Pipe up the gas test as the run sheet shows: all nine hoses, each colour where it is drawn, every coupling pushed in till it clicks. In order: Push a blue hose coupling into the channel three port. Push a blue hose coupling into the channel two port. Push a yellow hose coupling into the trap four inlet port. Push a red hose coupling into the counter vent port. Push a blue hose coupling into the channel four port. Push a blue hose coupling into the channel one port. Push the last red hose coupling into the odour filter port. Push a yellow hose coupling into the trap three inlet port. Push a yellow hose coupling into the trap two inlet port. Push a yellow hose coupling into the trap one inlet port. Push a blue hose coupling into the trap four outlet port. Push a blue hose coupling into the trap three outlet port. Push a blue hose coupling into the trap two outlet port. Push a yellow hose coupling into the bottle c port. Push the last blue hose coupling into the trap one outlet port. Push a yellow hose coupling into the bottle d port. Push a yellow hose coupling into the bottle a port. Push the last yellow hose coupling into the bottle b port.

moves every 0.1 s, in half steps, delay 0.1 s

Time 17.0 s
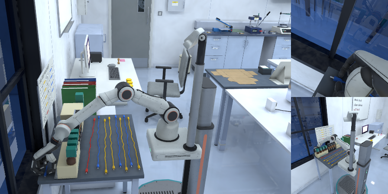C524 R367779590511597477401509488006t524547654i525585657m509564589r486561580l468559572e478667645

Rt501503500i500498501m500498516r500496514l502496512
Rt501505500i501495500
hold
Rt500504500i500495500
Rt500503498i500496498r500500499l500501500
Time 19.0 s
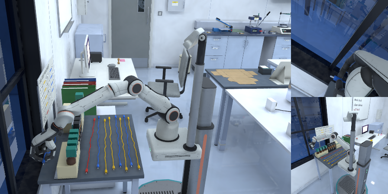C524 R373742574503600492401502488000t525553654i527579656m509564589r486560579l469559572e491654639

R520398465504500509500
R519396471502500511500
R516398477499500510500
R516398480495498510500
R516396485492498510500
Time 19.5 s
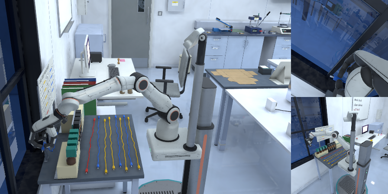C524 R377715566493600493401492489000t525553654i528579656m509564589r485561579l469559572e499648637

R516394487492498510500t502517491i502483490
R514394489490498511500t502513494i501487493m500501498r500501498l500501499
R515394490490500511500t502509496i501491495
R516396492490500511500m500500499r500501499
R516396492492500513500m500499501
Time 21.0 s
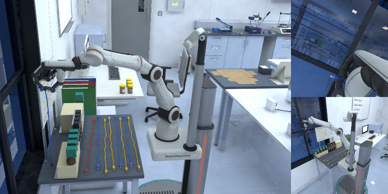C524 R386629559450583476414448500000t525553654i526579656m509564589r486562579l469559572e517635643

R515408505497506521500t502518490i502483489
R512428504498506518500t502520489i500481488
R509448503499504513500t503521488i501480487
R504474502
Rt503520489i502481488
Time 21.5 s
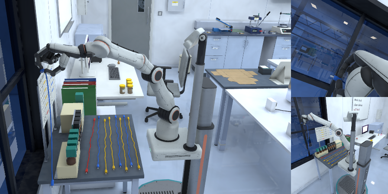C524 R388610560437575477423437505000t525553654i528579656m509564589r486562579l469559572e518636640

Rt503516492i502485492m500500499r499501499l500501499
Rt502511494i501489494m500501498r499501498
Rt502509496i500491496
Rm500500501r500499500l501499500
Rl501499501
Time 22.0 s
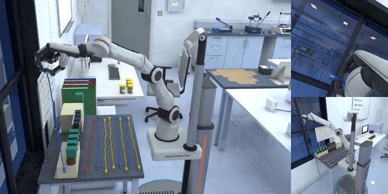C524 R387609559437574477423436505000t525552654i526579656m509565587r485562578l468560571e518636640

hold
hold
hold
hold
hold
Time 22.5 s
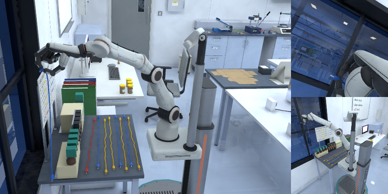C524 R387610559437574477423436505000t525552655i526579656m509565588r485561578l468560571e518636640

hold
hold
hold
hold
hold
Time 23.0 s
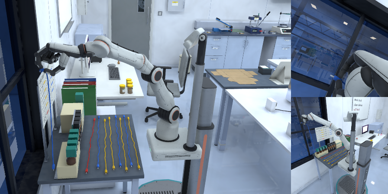C524 R387610559437574477423436505000t525552655i526579656m509565588r485561578l468560571e518636640

hold
hold
hold
hold
hold
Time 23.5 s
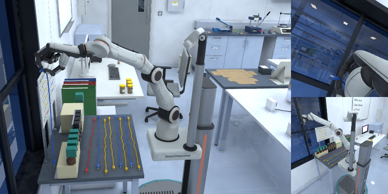C524 R387610559437574477423436505000t525552655i526579656m509565588r485561578l468560571e518636640

hold
hold
Rt501510495r500500501
hold
hold
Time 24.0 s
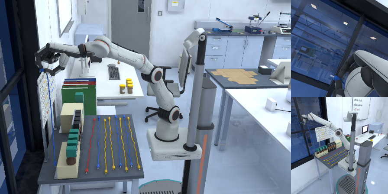C524 R387610559437574477423436505000t525552655i526579656m509565588r486561579l468560572e518636640

hold
hold
hold
hold
hold
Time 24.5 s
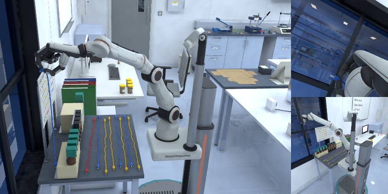C524 R387610559437574477423436505000t525552655i526579656m509565588r486561579l468560572e518636640

hold
hold
hold
hold
hold
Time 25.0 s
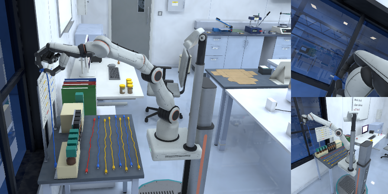C524 R387610559437574477423436505000t525552655i526579656m509565588r486561579l468560572e518636640

hold
hold
hold
hold
hold
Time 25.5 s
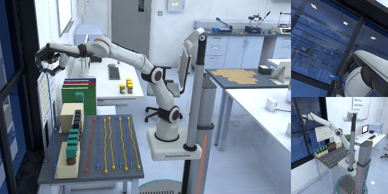C524 R387610559437574477423436505000t525552655i526579656m509565588r486561579l468560572e518636640

hold
hold
hold
hold
Rt500510495
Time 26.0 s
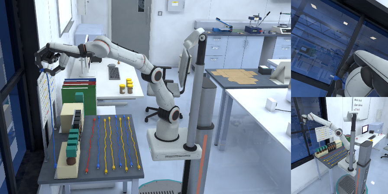C524 R387610559437574477423436505000t525552655i526579656m509565588r486561579l468560572e518636640

hold
hold
hold
hold
hold
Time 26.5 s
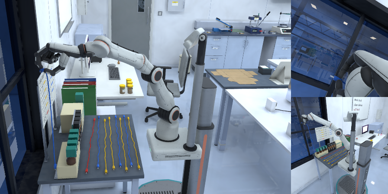C524 R387610559437574477423436505000t525552655i526579657m509565588r486561579l468560572e518636640

hold
hold
hold
hold
hold
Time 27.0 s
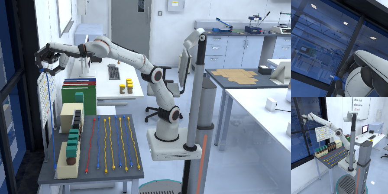C524 R387610559437574477423436505000t525552655i526579657m509565588r486561579l468560572e518636640

hold
hold
hold
hold
hold
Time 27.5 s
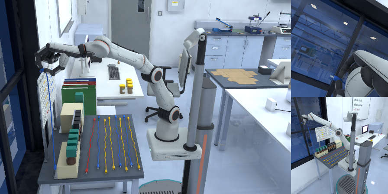C524 R387610559437574477423436505000t525552655i526579657m509565588r486561579l468560572e518636640

hold
hold
hold
hold
hold
R516498487
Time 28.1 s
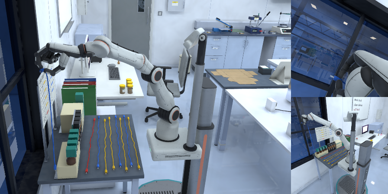C524 R387610559437574477423436505000t525552655i526579657m509565588r486561579l468560572e518636640

R528498470
R544498457t501511494i502491495
R557498459t501514492i502488493
R578496480t501511494i502491495r500501499
R594498506t501513493i502488494
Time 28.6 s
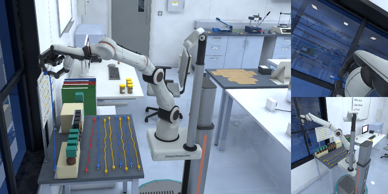C524 R396610551437574477423436505000t524552654i526579656m509565588r486561579l468560572e520636637

R603498523t502516491i503486492
R605502530t502518490i503484491
R600504533t503520488i504482489
R594504539t503522487i504480487
R588504548
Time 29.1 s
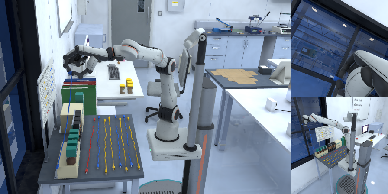C524 R422610555436573477424435505000t524553654i526579657m509565588r486562579l468560572e539626654

R580506553
R570508557i503480488
R561506561
R553508563
R550508565
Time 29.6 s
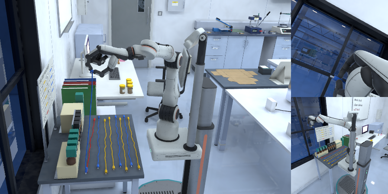C524 R443612568436573477424435505000t524553654i526579657m509565588r486562579l468560572e551623675

R548508567
R544506564
R535506554
R526506540
R514502522
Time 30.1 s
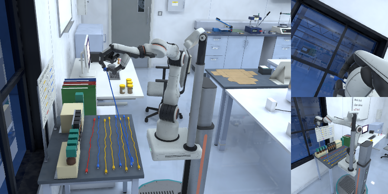C524 R456614584436573476424435505000t524553654i526579657m509565588r486562579l468560572e558626692

R504500509
Rt503520489i504481489
Rt502516491i503485491m500500499
Rt502512494i502489494m500500498r499501498l500501499
R499498503502500499500t502509495i502492495m500500499r500501499
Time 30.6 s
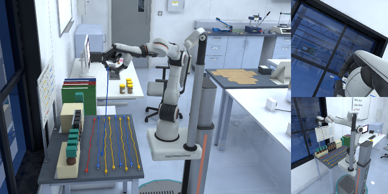C524 R458614587437574477423436505000t524553654i526579657m509565588r486562579l468560572e559627695

Rl501500500
Rm500500501r500499501
hold
hold
hold
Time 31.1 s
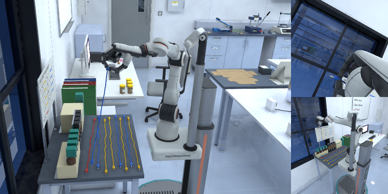C524 R458614587437575478423436504000t525553654i527579656m509565588r486561579l468560571e559627695

hold
hold
hold
hold
hold
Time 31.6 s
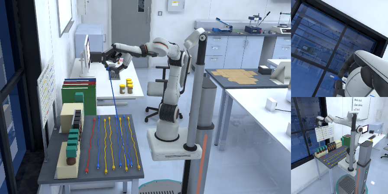C524 R458614587437575478423436504000t525553654i527579656m509565588r486561579l468560571e559627695

hold
hold
hold
hold
hold
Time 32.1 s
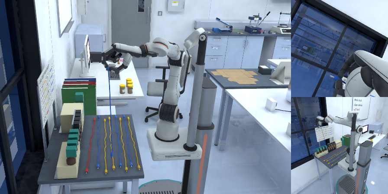C524 R458614587437575478423436504000t525553654i527579656m509565588r486561579l468560571e559627695

hold
hold
hold
hold
hold
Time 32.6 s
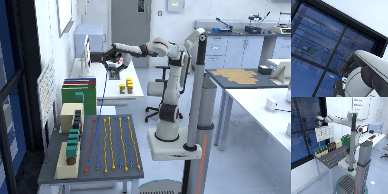C524 R458614587437575478423436504000t525553654i527579656m509565588r486561579l468560571e559627695

hold
hold
hold
hold
hold
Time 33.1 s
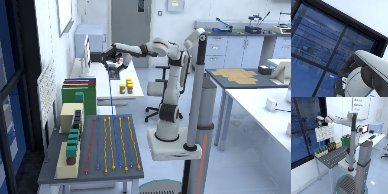C524 R458614587437575478423436504000t525553654i527579656m509565588r486561579l468560571e559627695

hold
hold
hold
hold
hold
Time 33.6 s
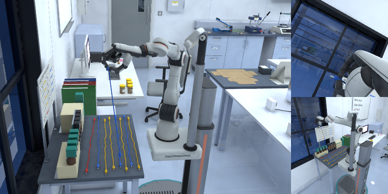C524 R458614587437575478423436504000t525553654i527579656m509565588r486561579l468560571e559627695

hold
hold
hold
hold
hold
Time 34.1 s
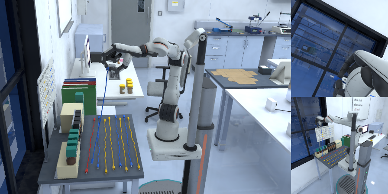C524 R458614587437575478423436504000t525553654i527579656m509565588r486561579l468560571e559627695

hold
hold
hold
hold
hold
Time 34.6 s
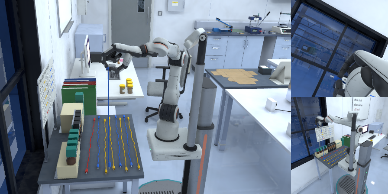C524 R458614587437575478423436504000t525553654i527579656m509565588r486561579l468560571e559627695

hold
hold
hold
hold
hold
